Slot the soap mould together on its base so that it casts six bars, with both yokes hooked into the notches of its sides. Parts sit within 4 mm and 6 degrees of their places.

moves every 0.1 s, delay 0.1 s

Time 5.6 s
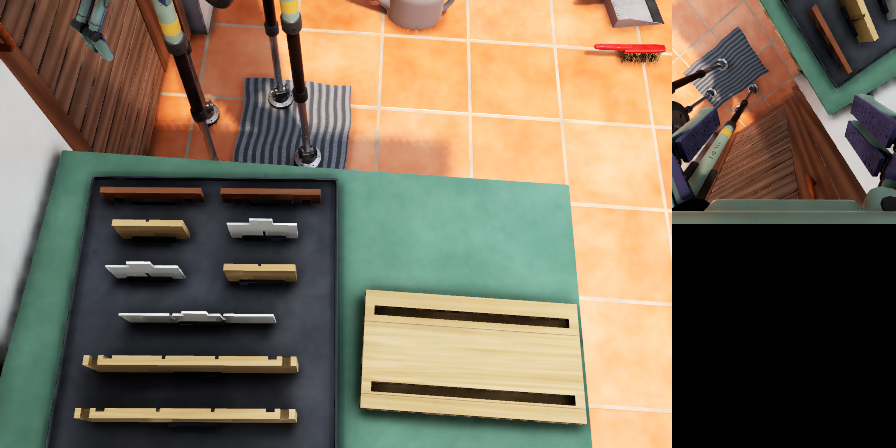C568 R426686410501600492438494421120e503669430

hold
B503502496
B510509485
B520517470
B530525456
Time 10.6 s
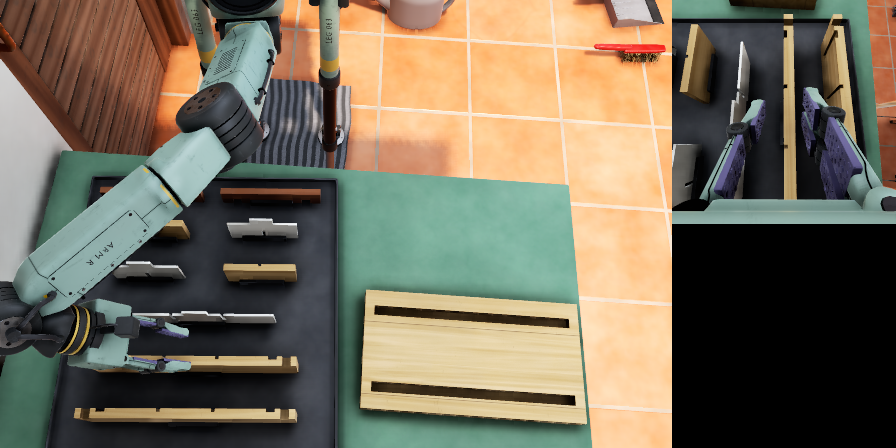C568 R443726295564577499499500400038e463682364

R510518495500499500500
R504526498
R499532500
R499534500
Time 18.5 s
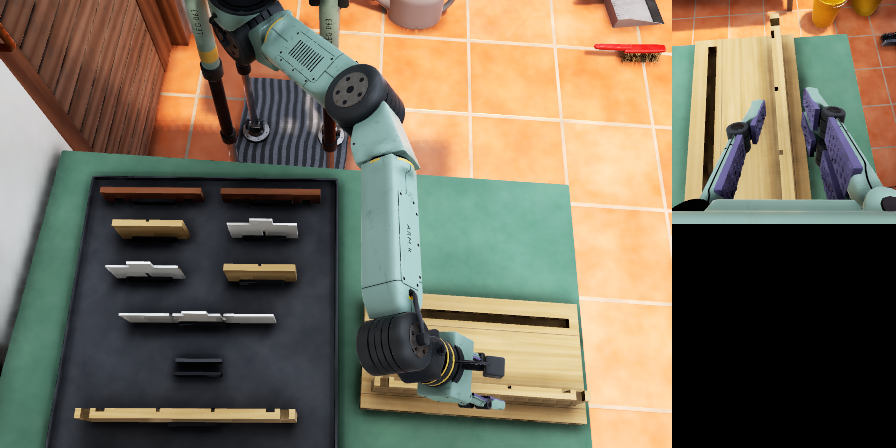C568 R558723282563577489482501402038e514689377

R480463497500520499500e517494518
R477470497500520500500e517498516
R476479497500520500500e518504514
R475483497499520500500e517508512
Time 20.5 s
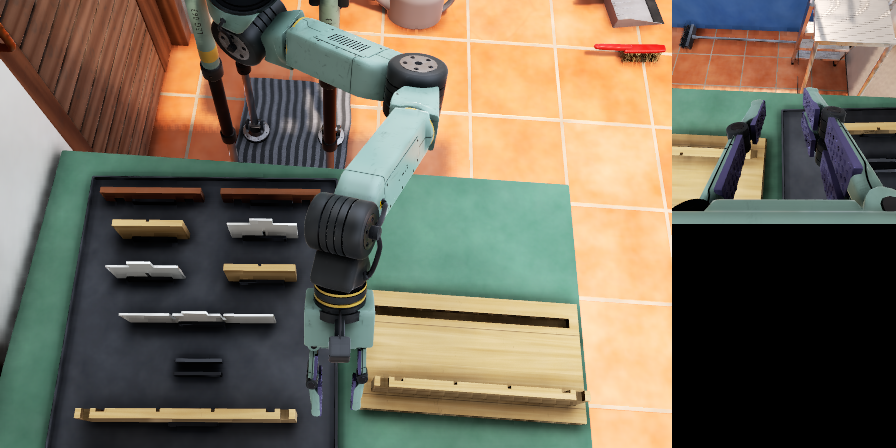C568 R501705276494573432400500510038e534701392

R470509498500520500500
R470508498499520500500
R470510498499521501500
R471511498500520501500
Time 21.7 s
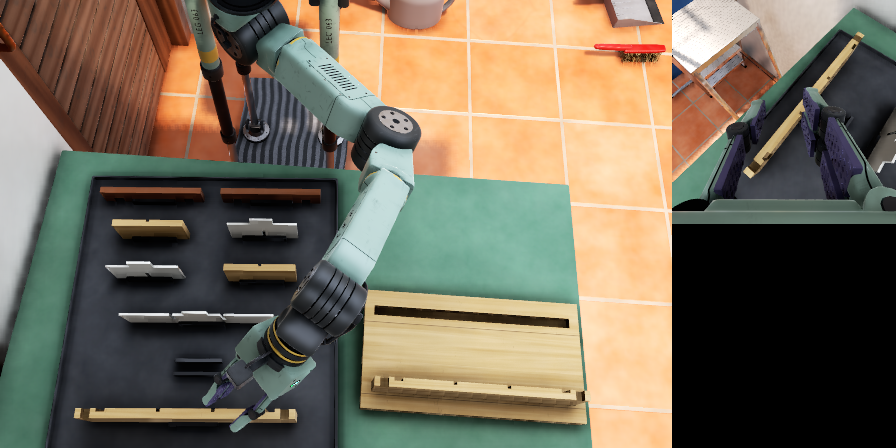C568 R464718274442572461444500583038e522715375

R474514498500520501500
R474514499500520500500
R475514499500520500500
R477513499500520500500
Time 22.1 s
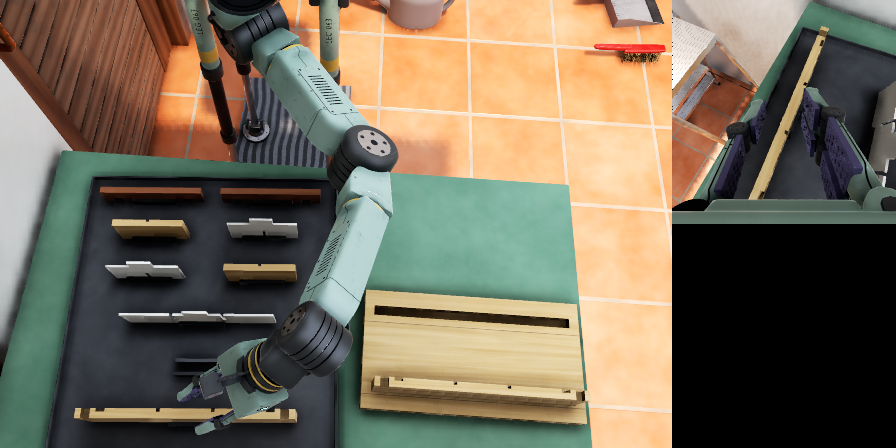C568 R455723273434571476466500594038e514717369

R480512499500519501500
R484511499500517500500
R489509500500514500500
R493506500500511500500
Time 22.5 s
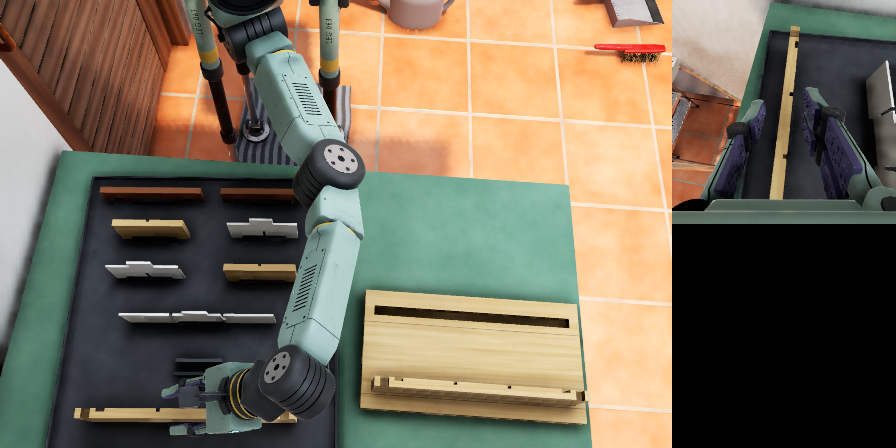C568 R447728273429571496495500600038e497715360

R497503500500506500500
hold
hold
hold
R501513500
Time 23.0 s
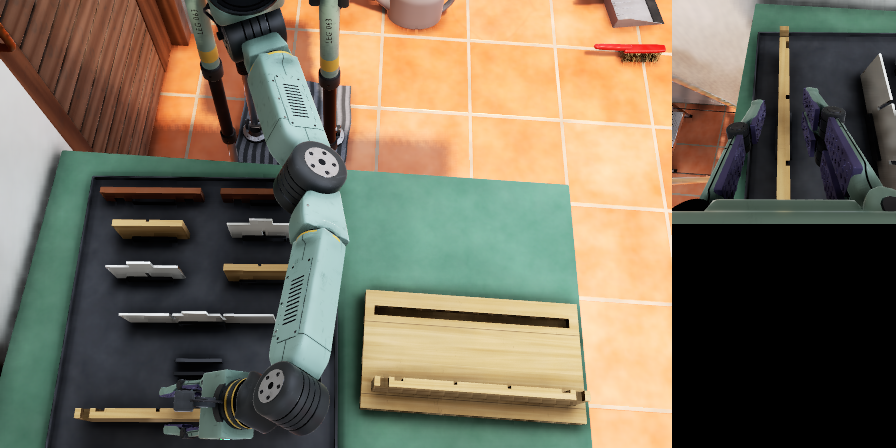C568 R446729273429570500500500600038e493713359

R501526500
R502534500500500500500
R501530500
R500523500
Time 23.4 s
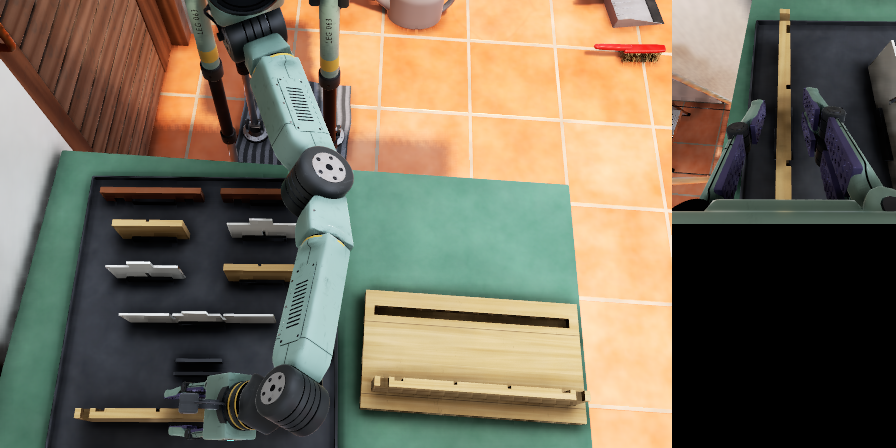C568 R447739273429571500500500600038e497721360

R500515500
R500508500
hold
hold
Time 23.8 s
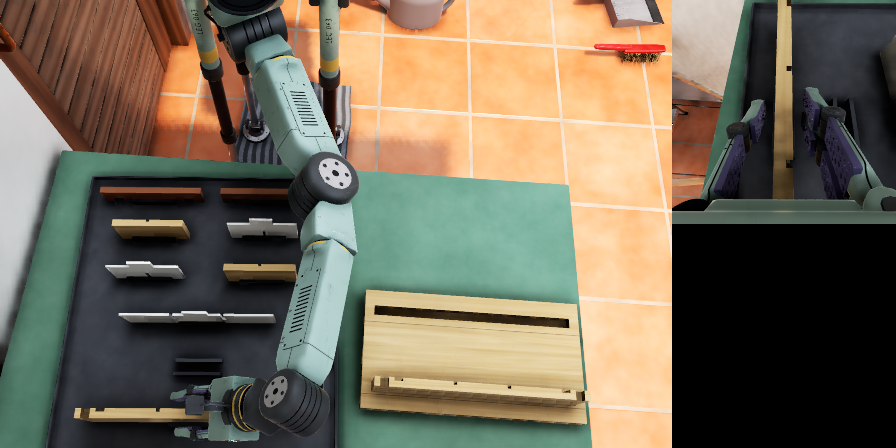C568 R447745273429571500500500600038e498724360

hold
R500500500500500500462
hold
hold
hold
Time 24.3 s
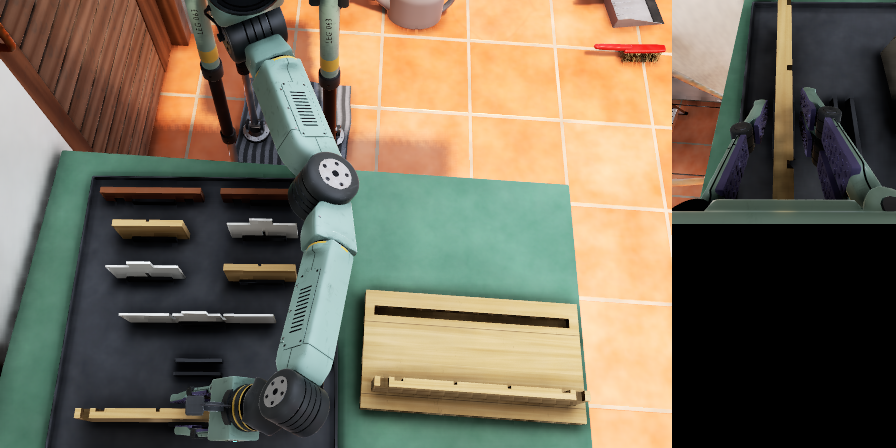C568 R447745273429571500500500600029e498724360

hold
hold
hold
hold
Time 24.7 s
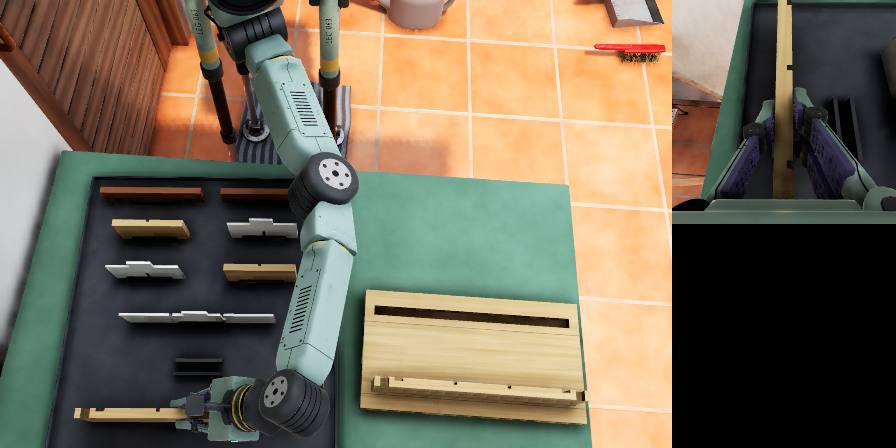C568 R447745273429571500500500600015e498724360

hold
hold
R501485500500498500500
R502471501500495500500
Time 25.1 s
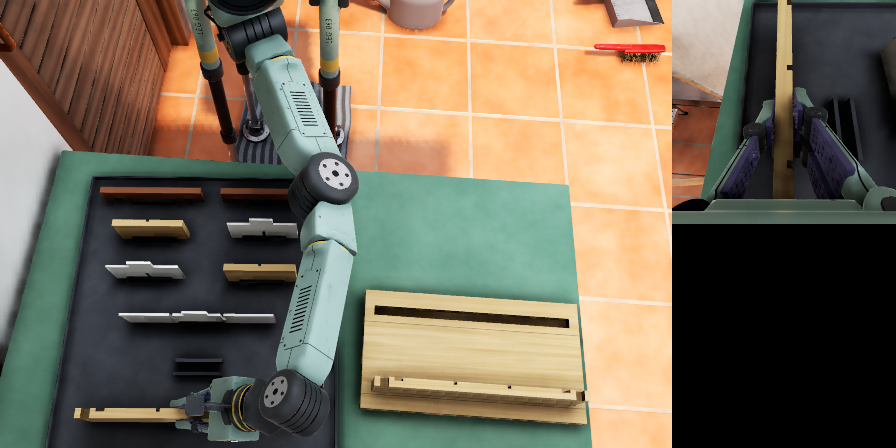C568 R447745273429571500500500600015e498724360

R507465502500490500500
R513469504500484500500
R519476506500481500500
R522479508500480501500
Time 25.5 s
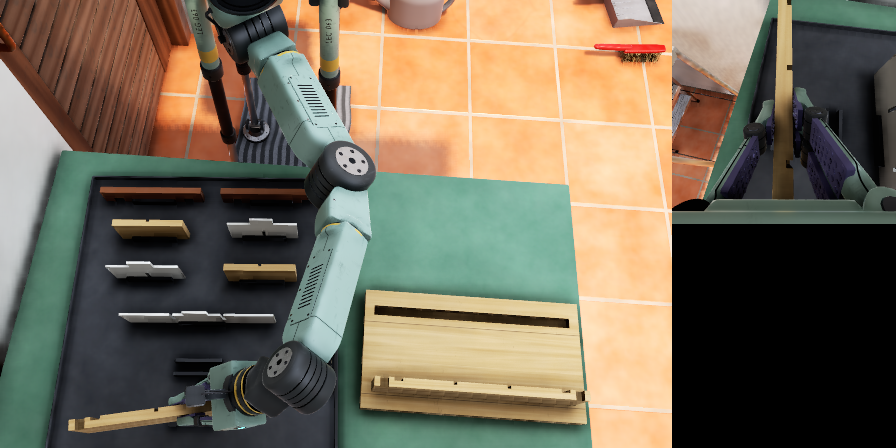C568 R450732274431571488482500598015e505720364

R524483508500481501500
R524485508500481501500
R526487508500481500500
R526487509500482500500
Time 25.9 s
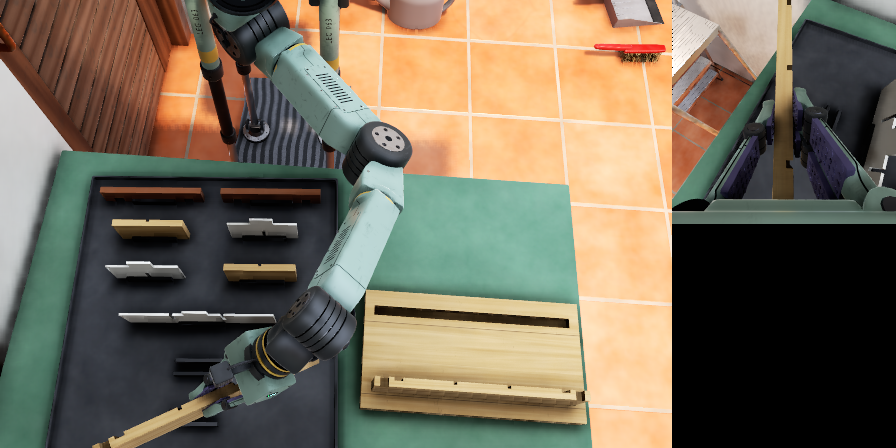C568 R461725278438571466452500588015e524721376

R528489509500481500500
R527490509501481500500e520498521
R528491510501481500500e520496523
R527491510500481500500e518495522
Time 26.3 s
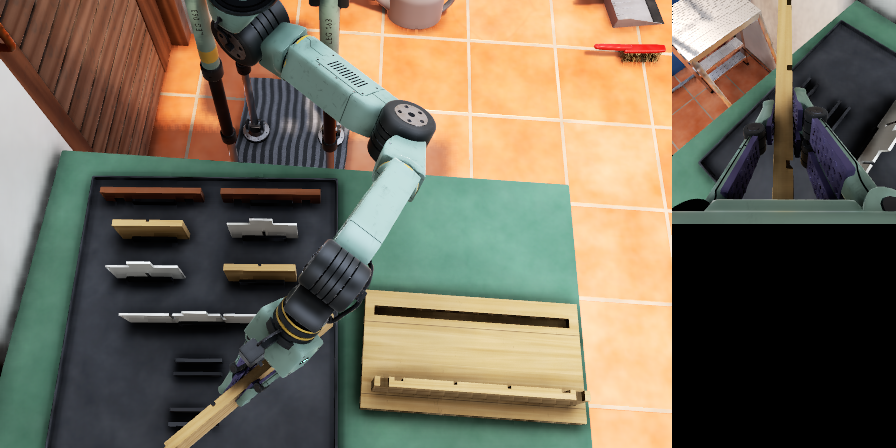C568 R472721281450571451430500571015e533720386

R529491510500481500500e518492524
R529493510501481500500
R529493509501481500500
R529494510500480500500
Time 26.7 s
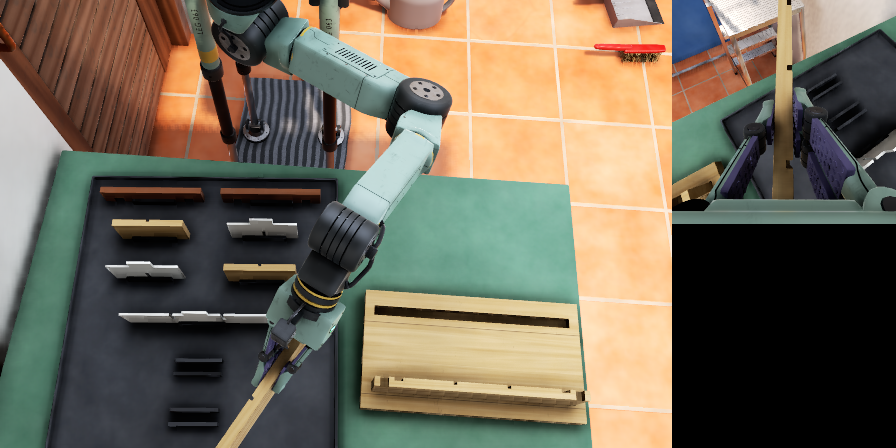C568 R484718285466571439413500549015e540716395

R530494510500480500500
R530494511500480500500
R529495511501481500500
R529496511501481500500
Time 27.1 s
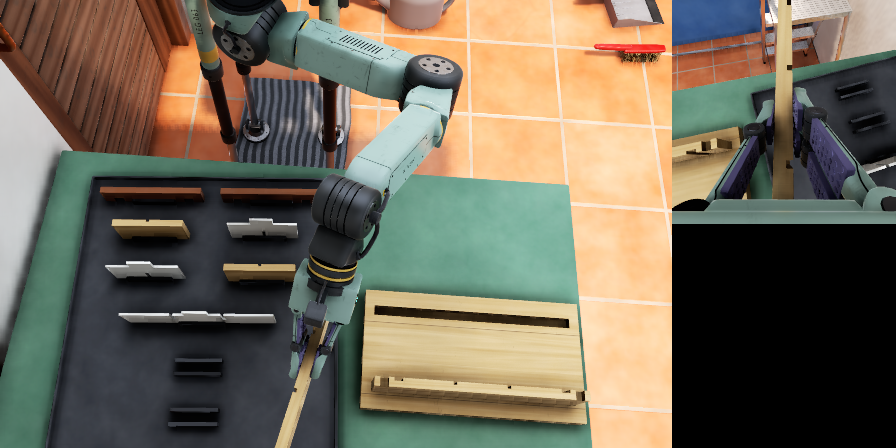C568 R497715290484571432402500522015e544711403

R530497511501480500500
R530497511500480499500
R530497511500481499500
R530497511500480500500
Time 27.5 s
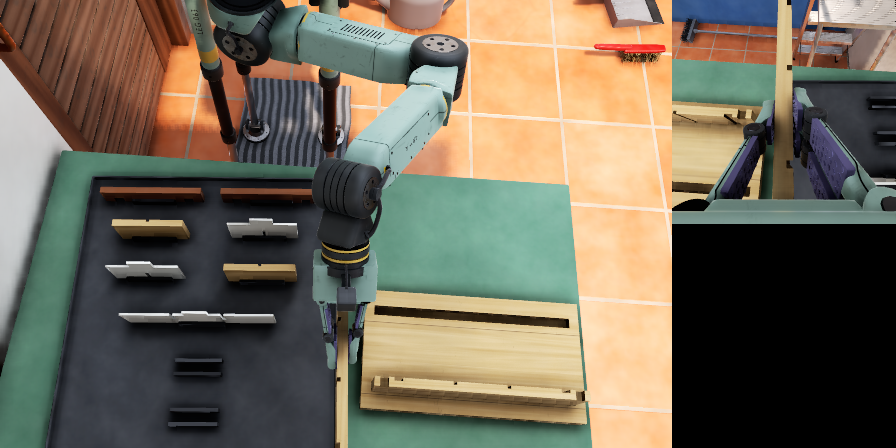C568 R509714294504572430400500494015e546706410

R530498511500480500500
R529499511500480500500
R528500511501481500500
R529500512501480500500
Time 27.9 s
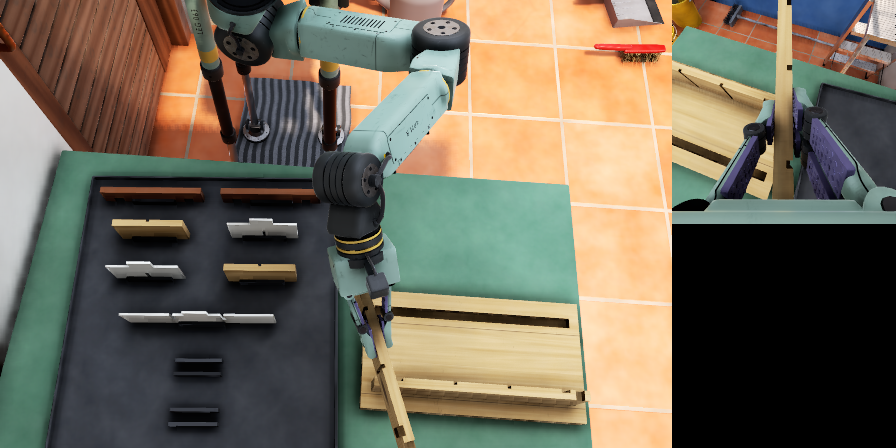C568 R520714298521572434405500469015e546703413

R529501511500480500500
R529501511500481500500
R529502511500480500500
R529503512501480500500
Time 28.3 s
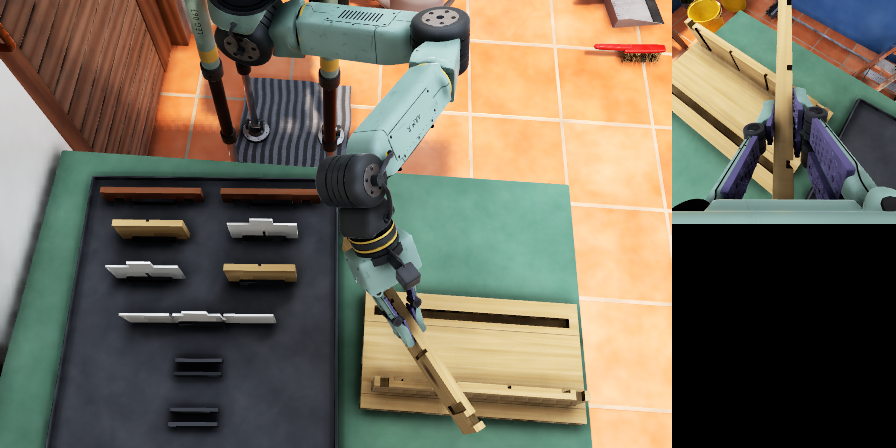C568 R533715303541572444419500441015e546698415

R528504511500480500500
R527504511500481500500
R527505511500480500500
R526507511501480500500
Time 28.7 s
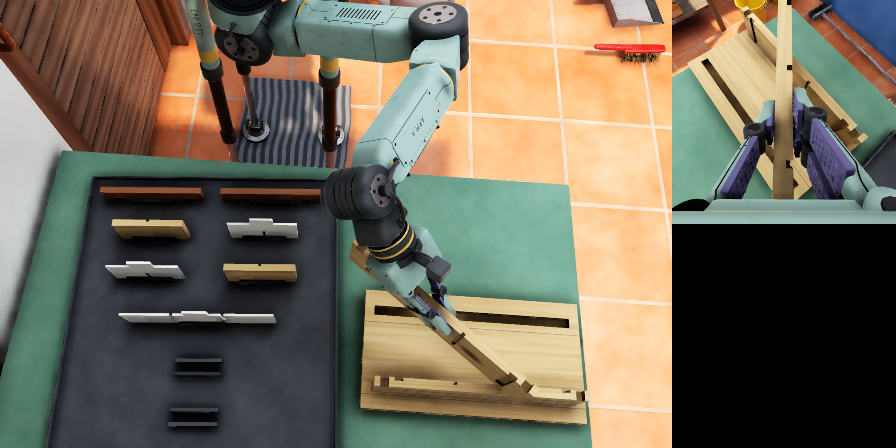C568 R545717307555573458440499420015e545696414

R525508510500481500500
R525510511500480500500
R524513510500480500500
R522516510500480500500e497506488
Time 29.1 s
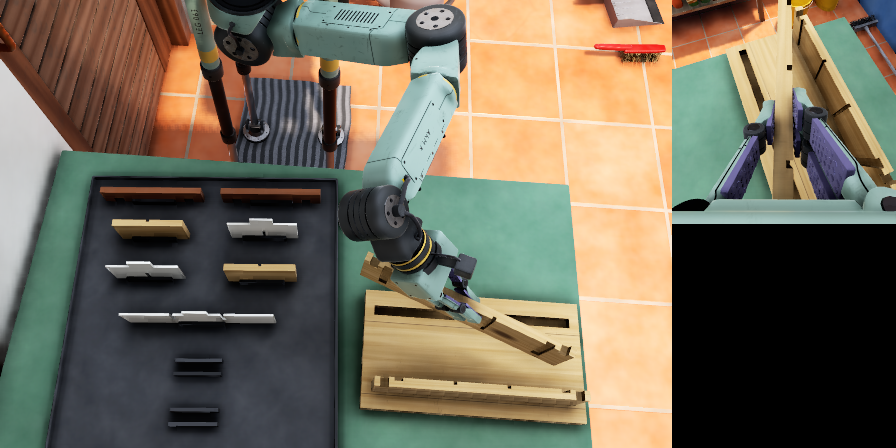C568 R555722312564573475465500406015e543696411

R519518508500482500500e498510488
R515520507500484500500
R510521505500487499500
R506521503500489500500e497503491
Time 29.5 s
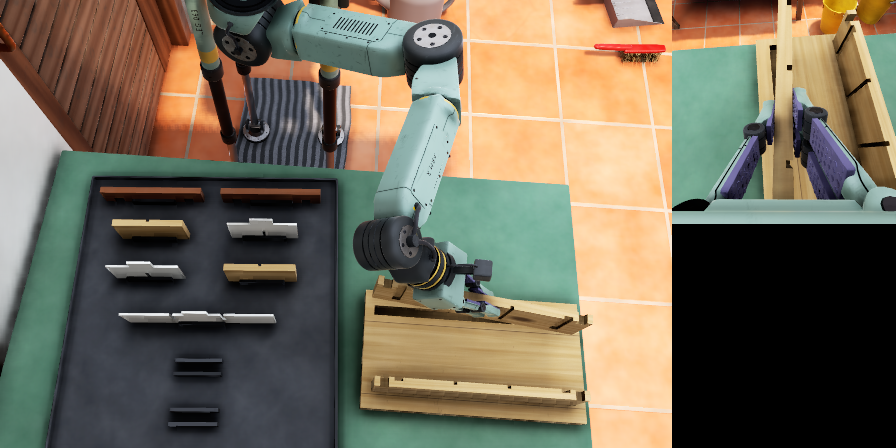C568 R562729314568573490486500401015e543699407

R502514501e496495494
R501507501500498500500e498494500
Re499496501
hold
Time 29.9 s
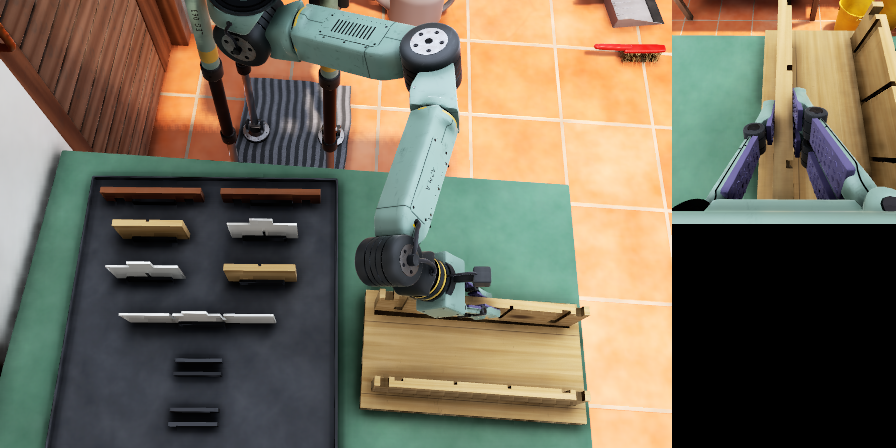C568 R563734315569573495493500400015e542699405

hold
hold
R500503500
R501507499501499500500
R501510499
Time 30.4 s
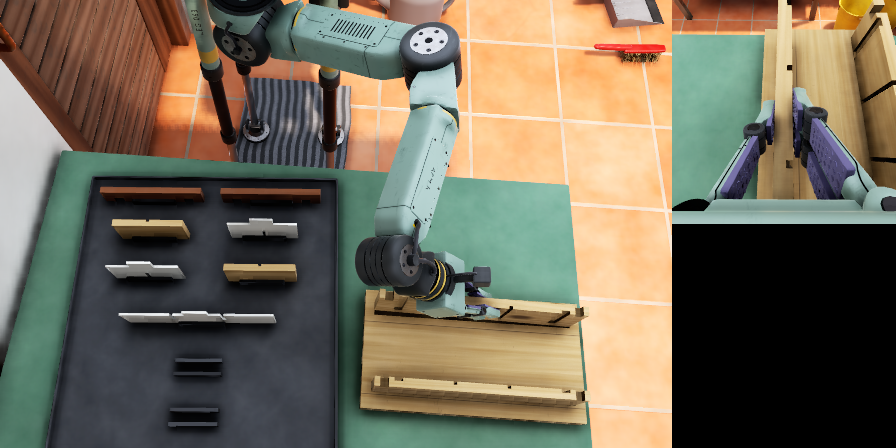C568 R563735315568573495493500400015e542698405

R500508500
R501505500
R503503500
R502503500500500499500
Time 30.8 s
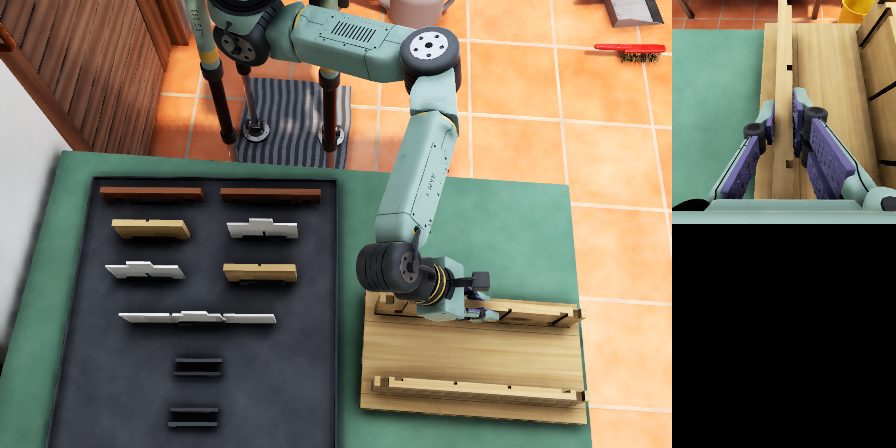C568 R563739315568573496494501400015e542700405

R499504500500500498500
R499505501500500498500
R499506501500500498500
R499506500
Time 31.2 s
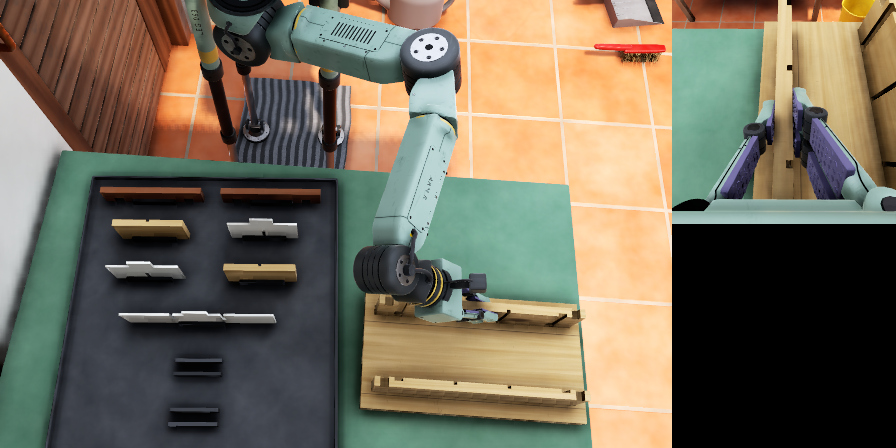C568 R563741315570571496494501400015e542701405

R499505500
R499503500
hold
hold
R500502500500500500523
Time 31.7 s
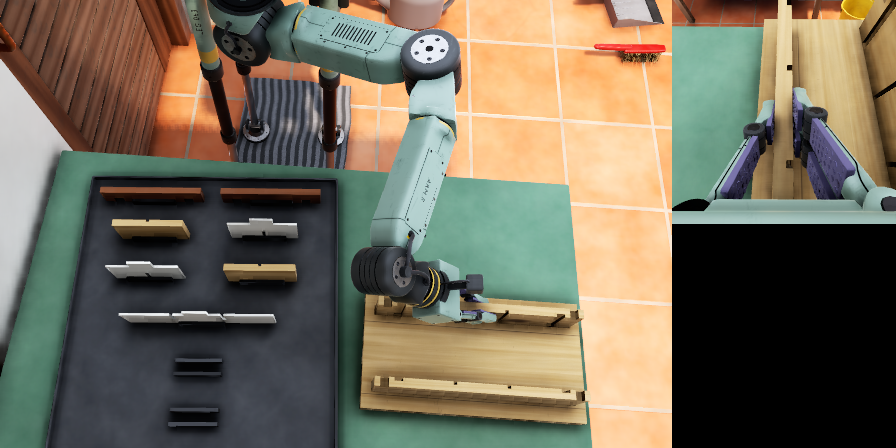C568 R563742315571571496494500400015e542702404

hold
hold
hold
hold
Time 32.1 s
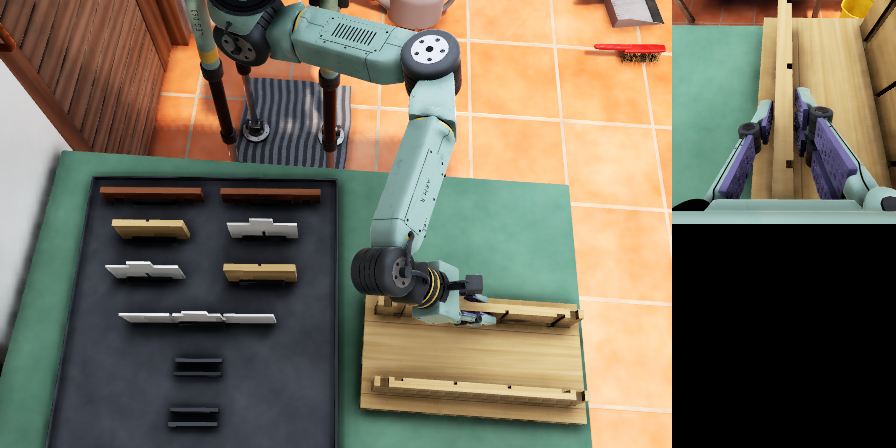C568 R563743315571571496494500400030e542702405

hold
hold
hold
R499483500500501500500
R499466500500502500500
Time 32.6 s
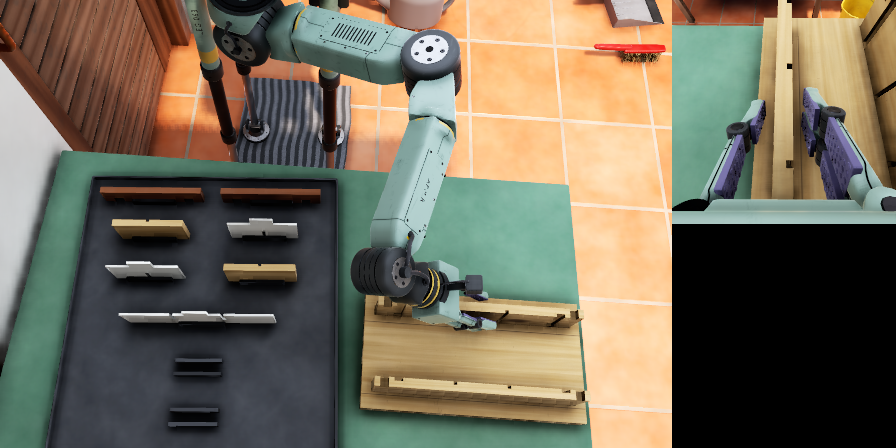C568 R563743315571571496494500400038e542702405

R495452500500506500500
R489449501500511500500
R481450500500516499500
R474454501500519499500
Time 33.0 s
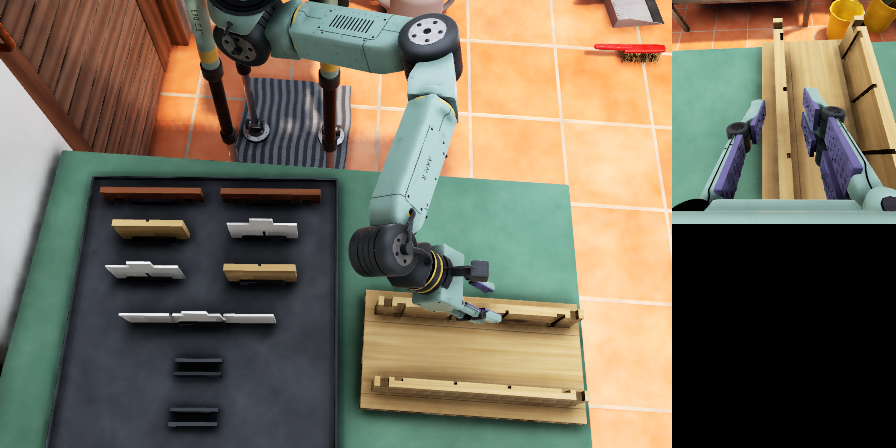C568 R561726315570571490485500401038e541694407

R468463501500520499500
R465472501500520500500
R462478501500520500500
R462483502499520500500
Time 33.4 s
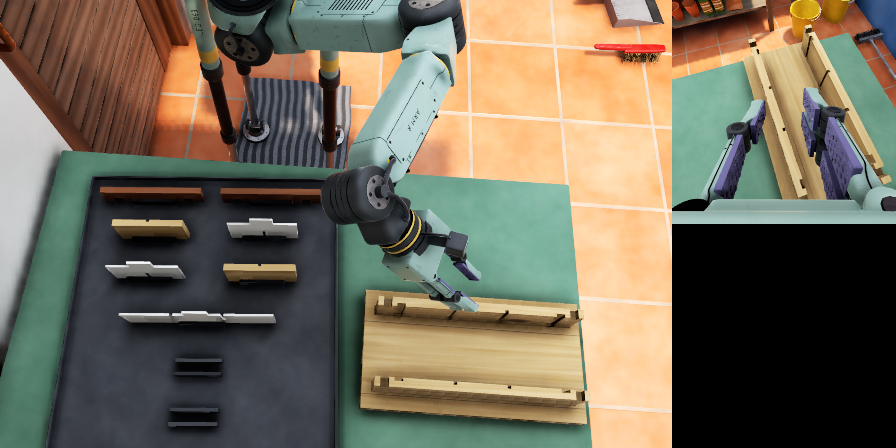C568 R548710315565570471459501409038e541686415

R461488502499520500500
R460491502500520500500
R459493501500520500500
R459496501500520500500
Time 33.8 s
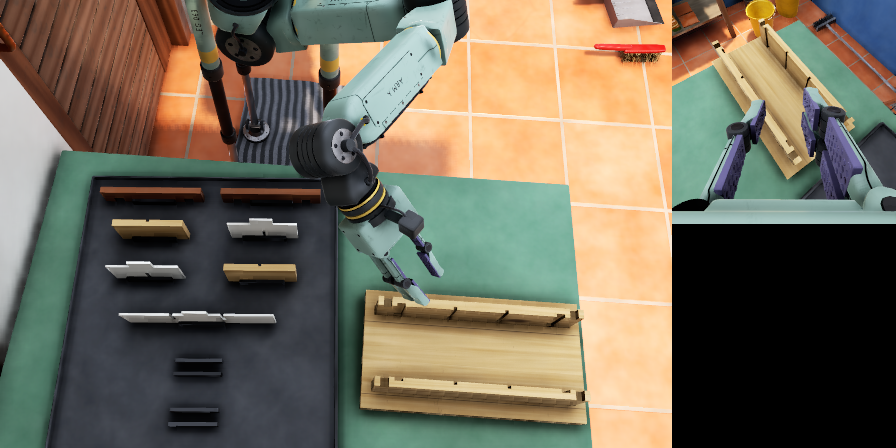C568 R530703316553569451432500427038e543686421

R458498501499520500500
R457499502499520500500
R456500502500520500500
R457501502500520500500
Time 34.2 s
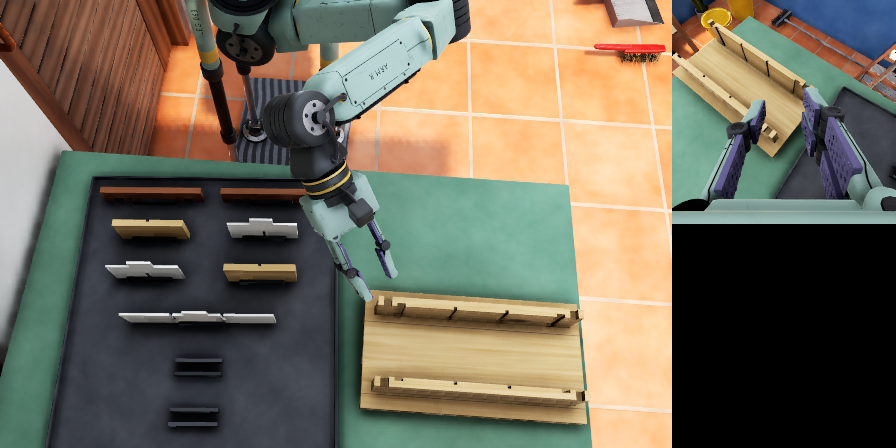C568 R512702317537568437414500450038e544689422

R457503502499520500500
R455504503499521500500
R455505502499521501500
R456506502500520501500
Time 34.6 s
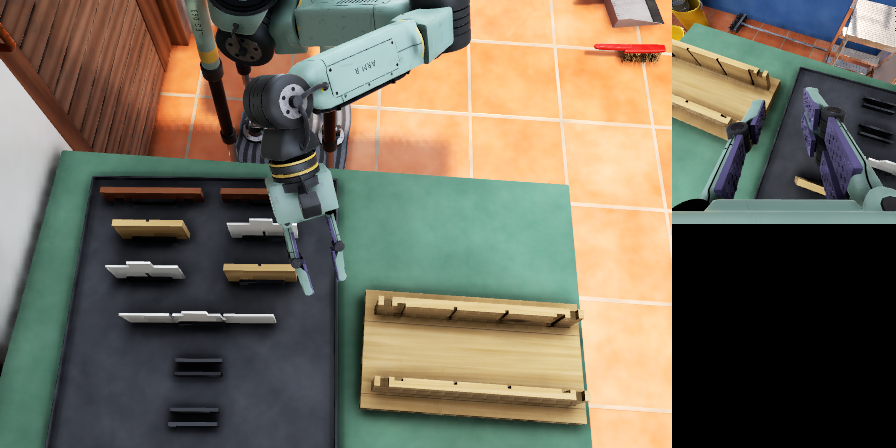C568 R493703318518567428403501477038e545693420

R456507503500520500500
R455507503500521500500
R456508503499521501500
R456508503499520501500
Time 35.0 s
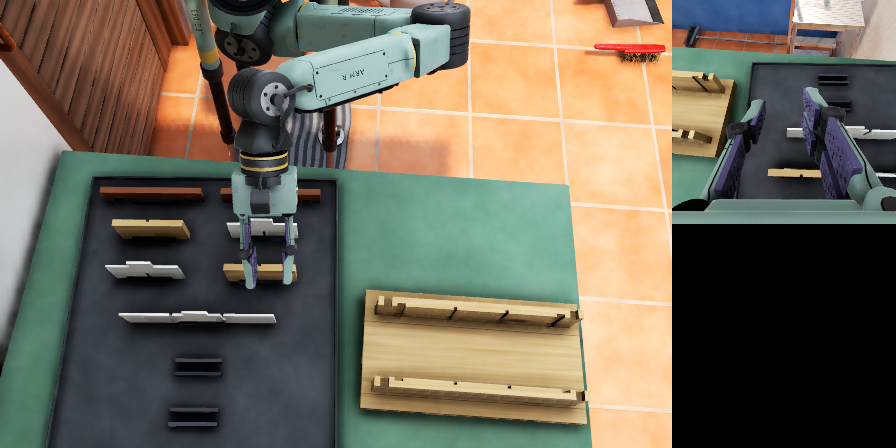C568 R477706319499567426400501502038e545697416

R455510503499520500500
R456510503500520500500
R455511503500521501500
R456511504499521501500
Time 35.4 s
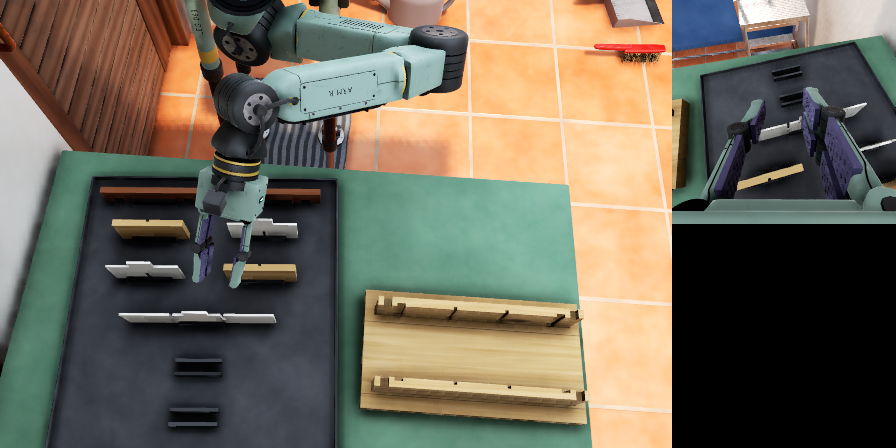C568 R457710321475566429406501534038e544704406

R456511504499521501500
R456511504499520501500
R457512503500520501500e488518474
R457513504500521501500e486520473
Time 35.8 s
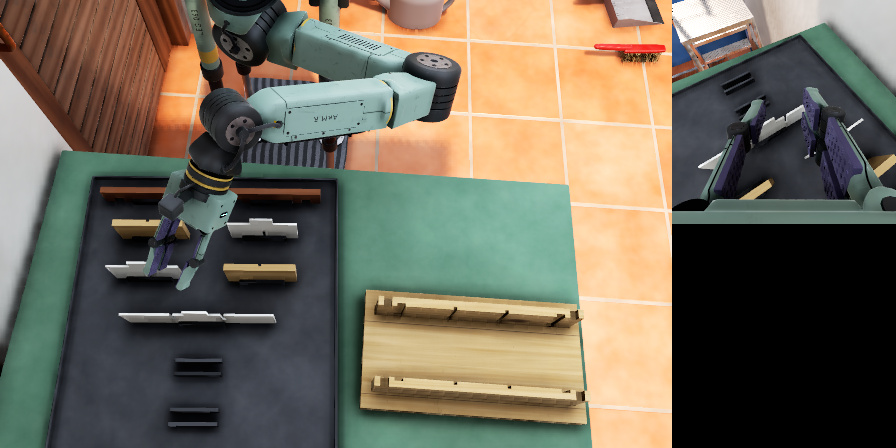C568 R441714322457565437418500557038e541709399

R458513504499520500500e484519473
R458513504499520501500
R459514504500520501500
R459514504500521501500
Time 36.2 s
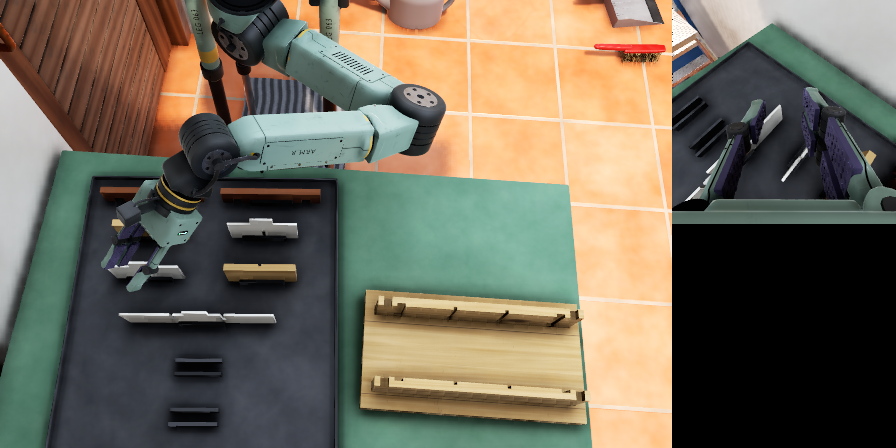C568 R423719324441565452437500578038e534717387

R460514504499521501500
R462514504499520501500
R464514504500520501500
R465514504500520501500
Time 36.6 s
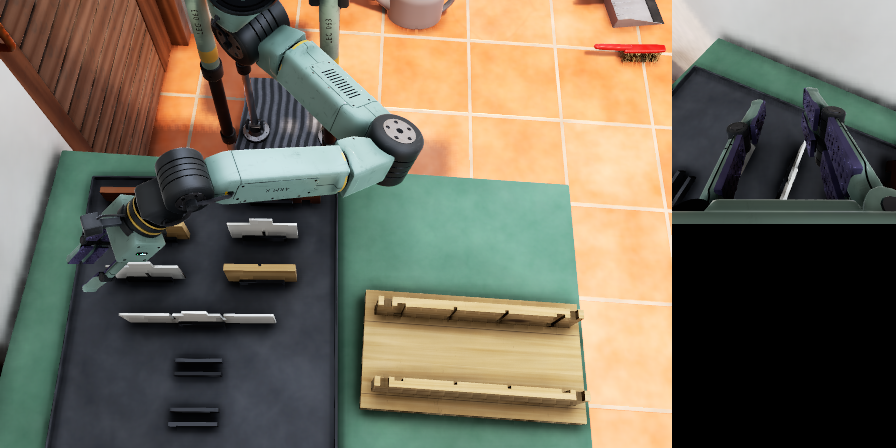C568 R404726326428564474466500594038e522726375

R470513503500519501500
R476511503500517501500
R484508502500514501500
R489506501499511500500
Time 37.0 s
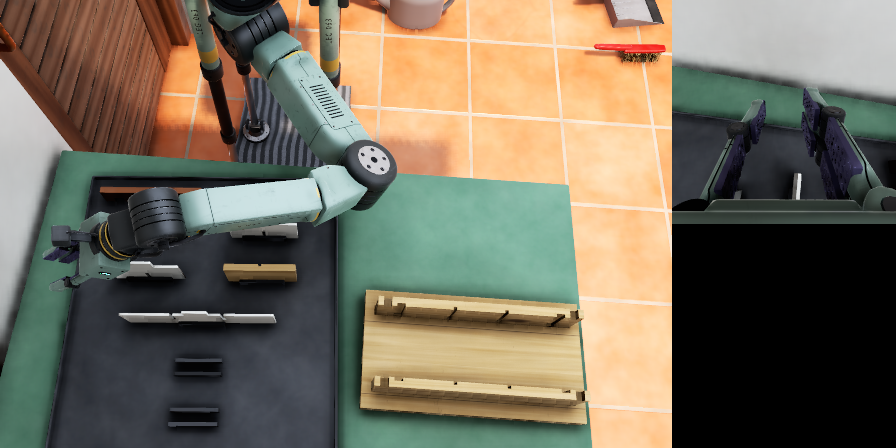C568 R393731327422563494492500600038e512731368

R496503501499506500500
R499501501500502500500
hold
hold
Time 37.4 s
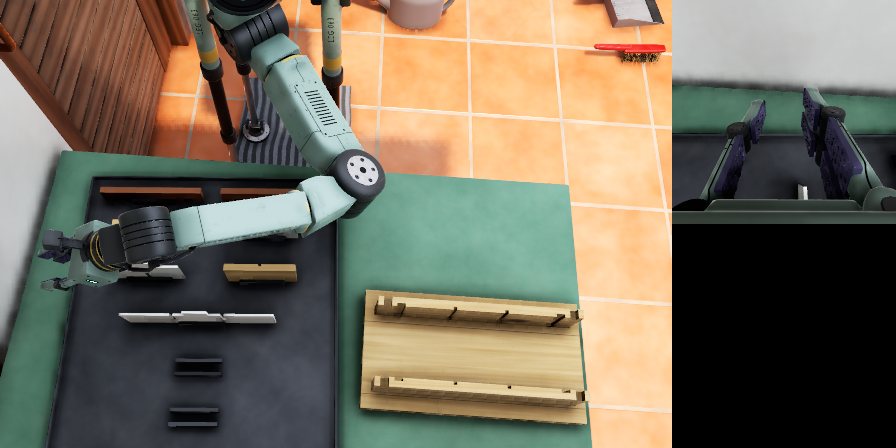C568 R391732327422563500500500600038e510732367

B499500500
B495505500
B487513500
B478522500
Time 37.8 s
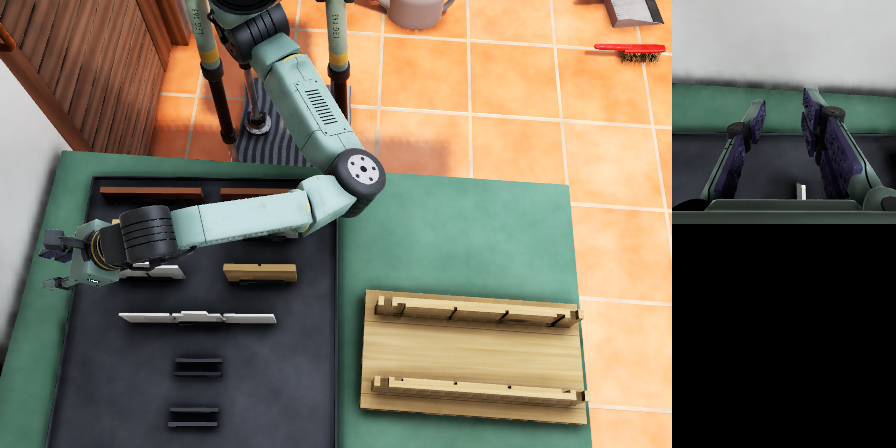C568 R392733328422563500500500600038e511732367

B471530500
B466535500
B463538500
B464537500
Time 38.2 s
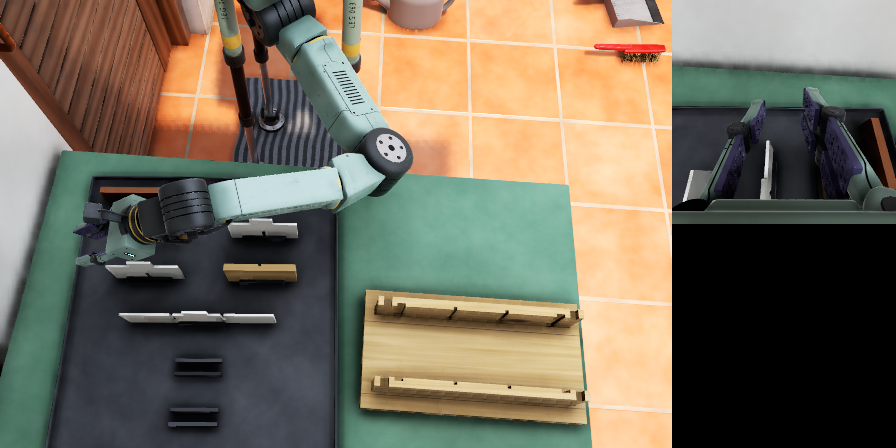C568 R408732342422563500500500600038e527732381

B467534500
B473527500
B480520500
B490510500
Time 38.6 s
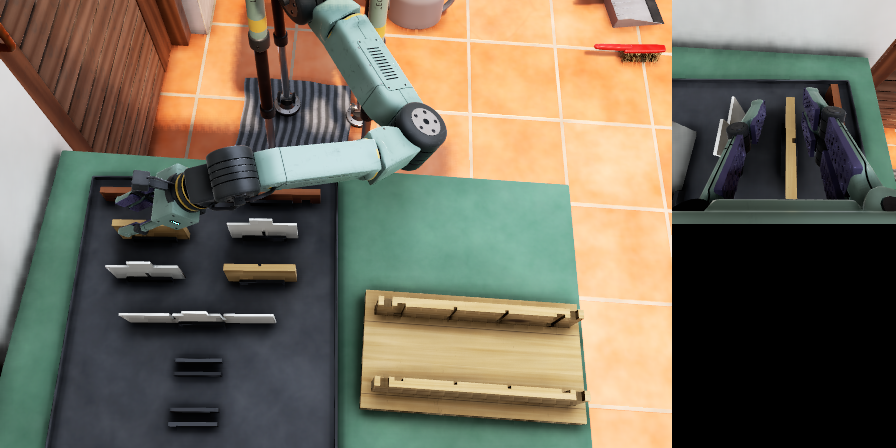C568 R421732353422563499500500600038e540732392

hold
hold
hold
hold
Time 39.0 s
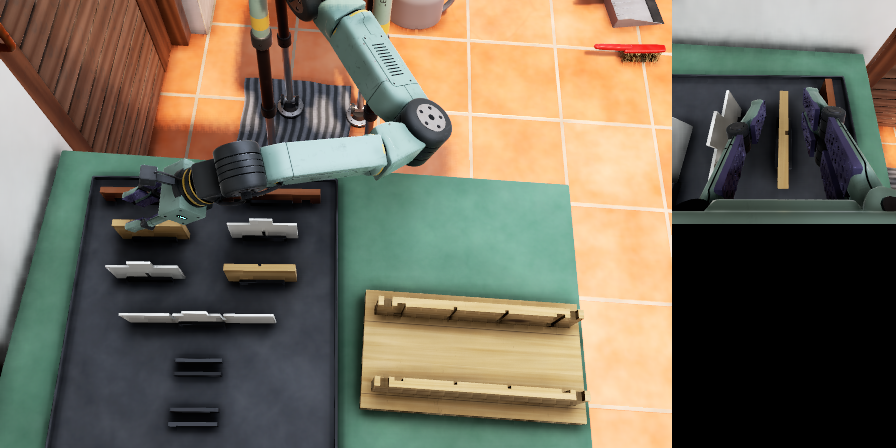C568 R421732353422563500500500600038e541732393

hold
hold
Re502497501
Re507481503
hold
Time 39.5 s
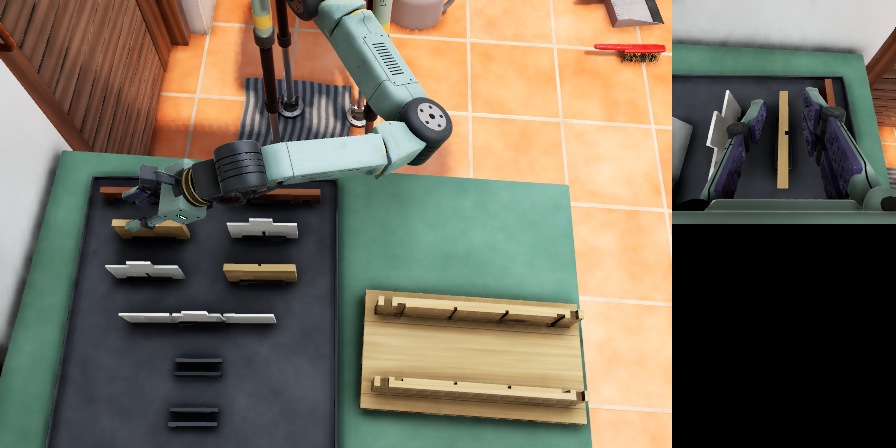C568 R421732353422563500500500600038e541732393

hold
R500500500e514444512
Re515425516
Re508435516
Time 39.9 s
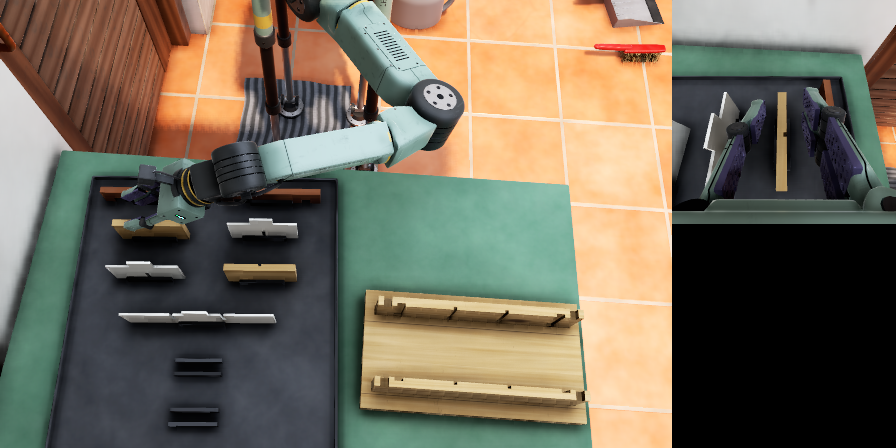C568 R421732353422563500500500600038e546711397

Re500455512
Re498460512
Re495462511
Re493463511
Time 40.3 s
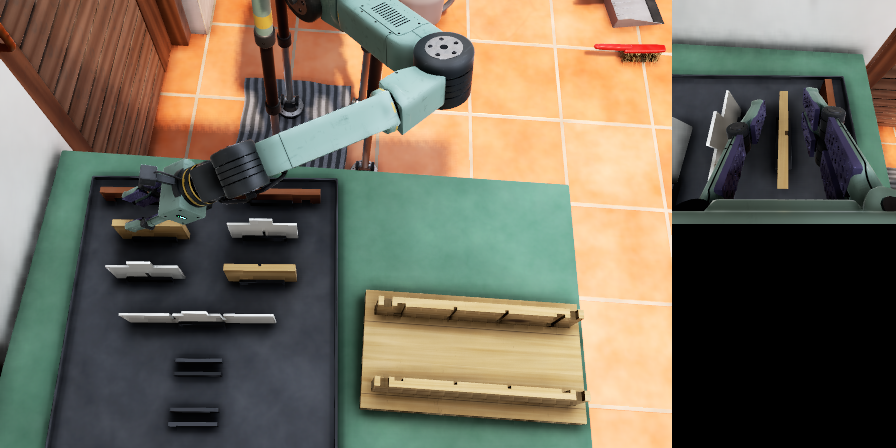C568 R421732353422563500500500600038e545694402

Re491465511
Re491472510
hold
hold
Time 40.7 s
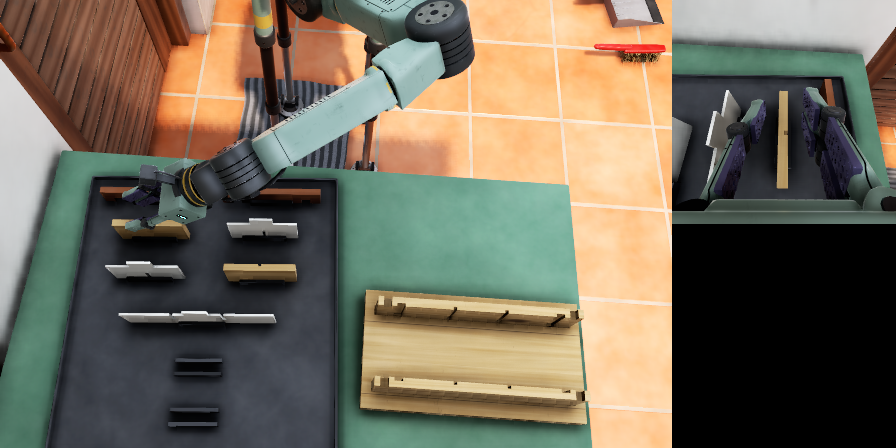C568 R421732353422563500500500600038e542683405

hold
R501514499e503513494
R501527499e507527489
R500534499e507532488
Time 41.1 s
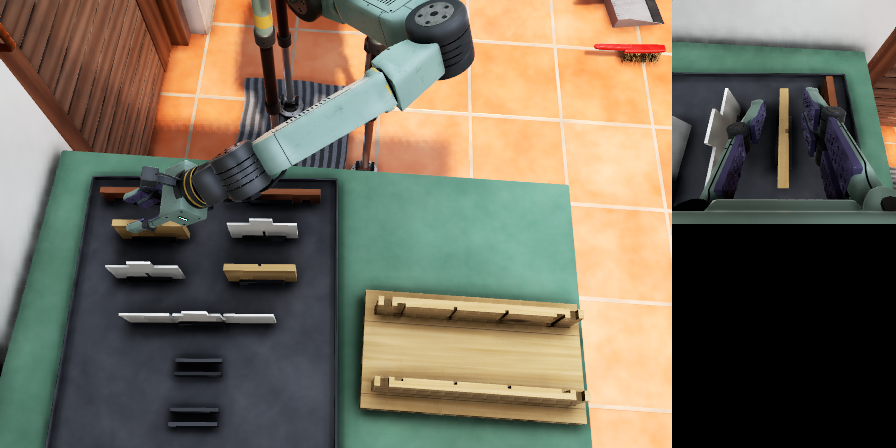C568 R421737353422563500500500600038e544688403

R500530500
R500523501
R500515501
R500509500
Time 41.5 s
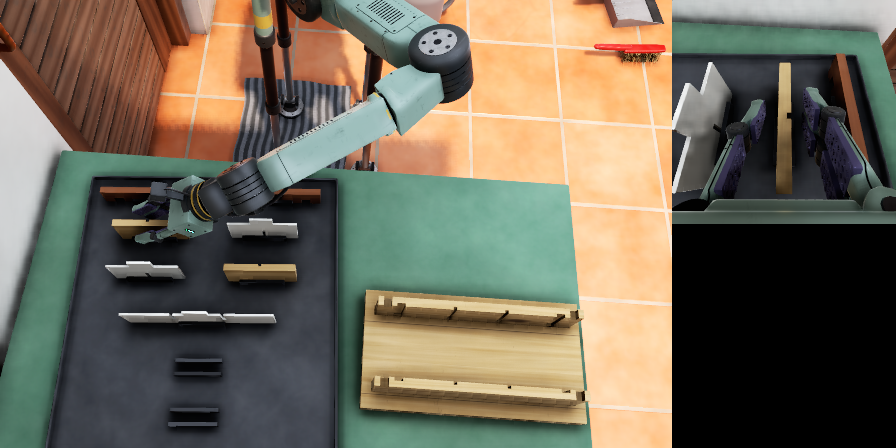C568 R421747353422563500500500600038e545695401

hold
hold
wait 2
R500500500500500500462
hold
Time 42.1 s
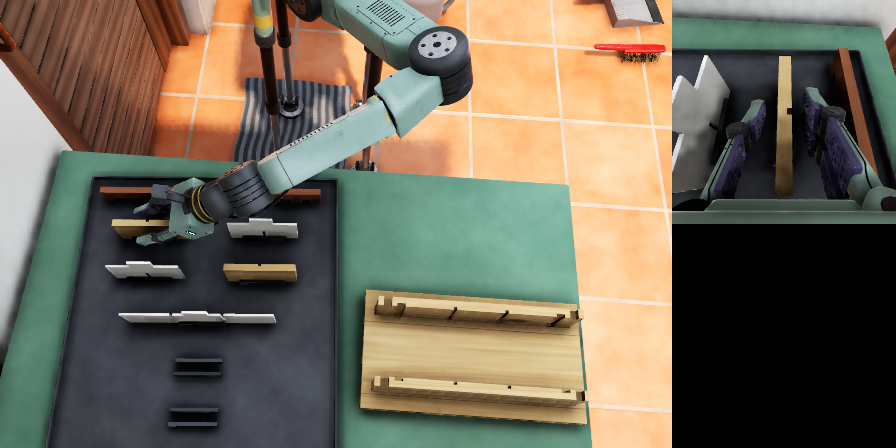C568 R421748353422563500500500600038e545695401

hold
hold
hold
hold
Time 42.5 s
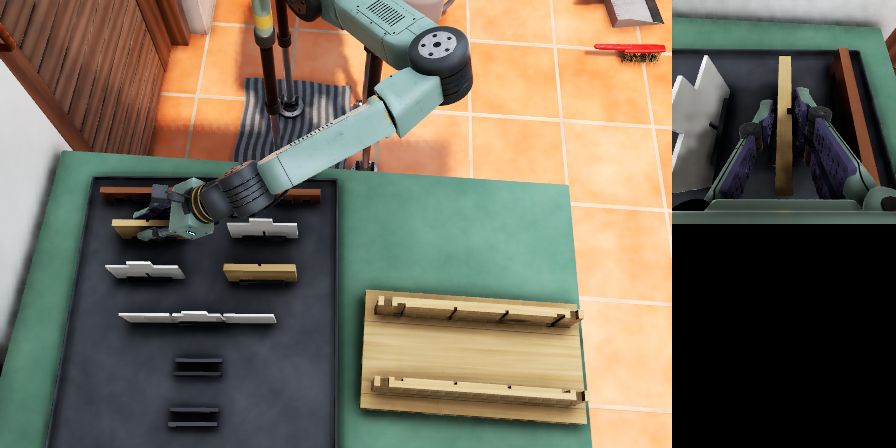C568 R421748353422563500500500600012e545695401

hold
hold
hold
hold
